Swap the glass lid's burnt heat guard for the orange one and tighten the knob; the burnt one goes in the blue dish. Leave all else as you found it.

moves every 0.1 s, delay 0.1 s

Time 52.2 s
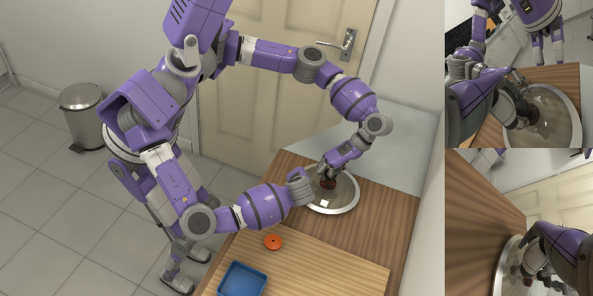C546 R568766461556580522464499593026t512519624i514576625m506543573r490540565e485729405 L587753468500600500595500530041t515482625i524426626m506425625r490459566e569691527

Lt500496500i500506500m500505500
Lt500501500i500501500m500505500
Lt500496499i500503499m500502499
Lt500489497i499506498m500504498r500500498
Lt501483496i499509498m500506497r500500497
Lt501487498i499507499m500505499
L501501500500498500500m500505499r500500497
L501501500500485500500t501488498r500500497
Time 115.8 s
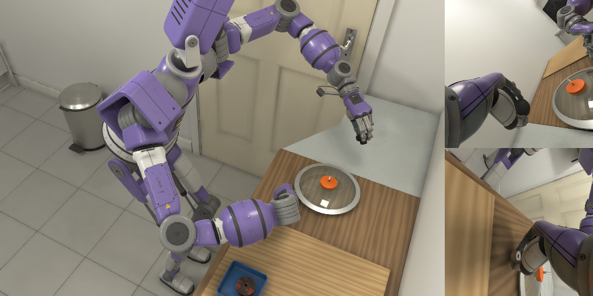C546 R556767445554582520464500593009t515530623i515563625m506544566r490540558e472727396 L614736495533584457487549586034t515478624i523430625m506430626r490457555e553680588

R516464512t500508498i501493498m500501498
R526470519i501493498r500501499
R533479524
R536487526t501508498i501492498m500501499r500501499
R537491526t501509498i501491498r500501499
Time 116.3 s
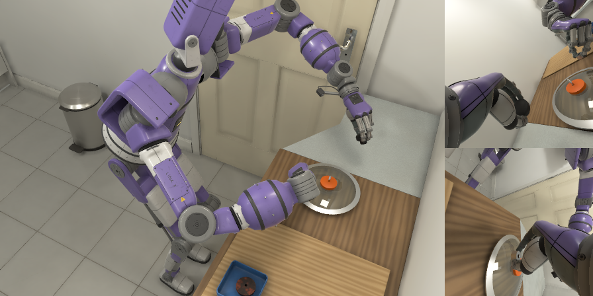C546 R569752454553582521464500593008t515530624i515562624m506545563r490542557e485722399 L614737495533584457487549586034t514479624i523430625m507430626r490457555e553680588

R536495526t501510497i502490497
R532499523t501511497i502489497
R525501518
R517501512
R509501506
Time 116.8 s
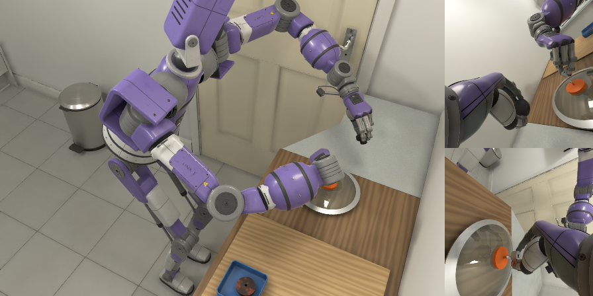C546 R585751466553582521464500593008t515531623i516562625m506545563r490543556e502718412 L614737495533584457487549586034t514479624i523430625m507430626r490457555e553680588

hold
R500500500 Lt502482496i499508499
hold
hold
hold
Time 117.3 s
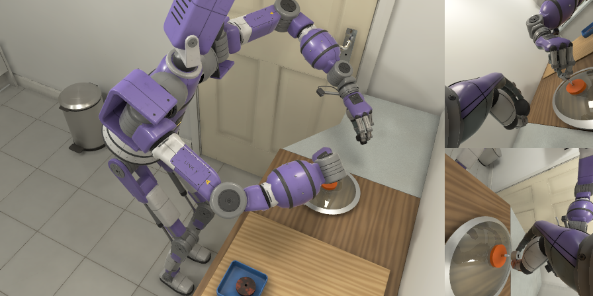C546 R587751467553582520464500593008t515531624i516562625m506545563r490543556e504718414 L614736495533584457487549586034t514479624i524430626m507430626r490457555e553680588

hold
R499501500
R499503499
R499505499
R500506499
R500506500 Lt503482496
R500505500
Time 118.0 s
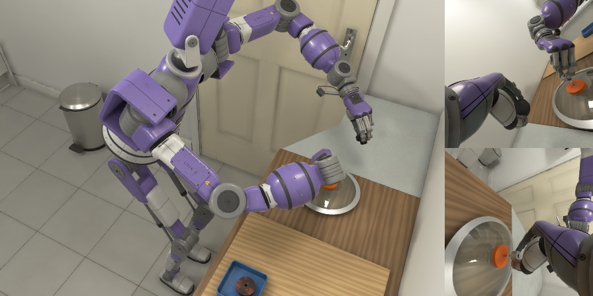C546 R586753467554582520464500593008t515531624i516562625m506545563r490543556e504718414 L614736495533584457487549586034t514479624i524430626m507430626r490457555e553680588

R500505500
R500506500
R500506500
R500505500
R500505501
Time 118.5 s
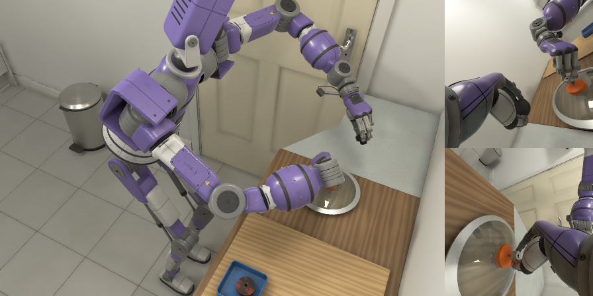C546 R586756467553582520464500593008t515531624i516562625m506545563r490543556e503720415 L614736495533584457487549586034t515479624i524430626m507430626r490457555e553680588

R500506501
R500506500
R500506500
R500506500
R499505500
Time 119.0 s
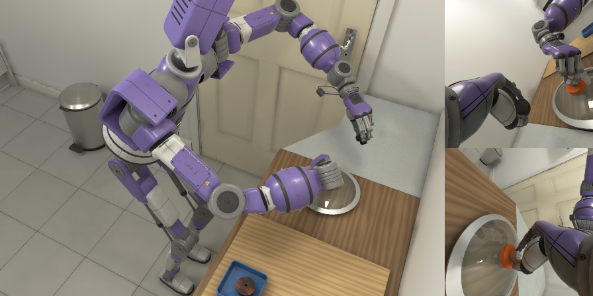C546 R587759467553582520464500593008t515531624i516562625m506545563r490543556e503721416 L614736495533584457487549586034t515479624i524430626m507430626r490457555e553680588

R499503500
R500500500
hold
R500500500
hold
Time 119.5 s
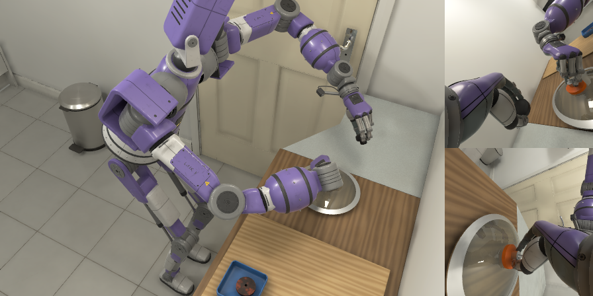C546 R587760467554582520464500593008t515531624i516562625m506545562r490543556e503721416 L614737495533584457487549586034t515479624i524430626m507430626r490457555e553680588

hold
hold
Rt501506499i500494499 L496500496501495502500
Rt500499500i500499500 L493501492501490505500
Ri500501500 L490501488501487506500
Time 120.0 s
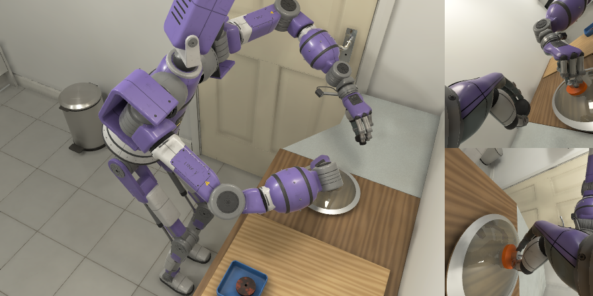C546 R586760467553582520464500593009t515530624i515562625m506545562r490543556e503721416 L613737494533585459482548586034t516479624i524430626m507430626r490457555e553680588

R500498500t500498500i500502500 L488502486502485507500
R499488500t500498500i500502500 L487502486502484508500
R496478498t500498500i500503500 L488503487503483508500e508488488
R481485493t500492500i500509500m500499504r500499504 L488504487503483508500
R466500487500500499500t500490500i500510500m500499506r500498506 L487504486503483508500
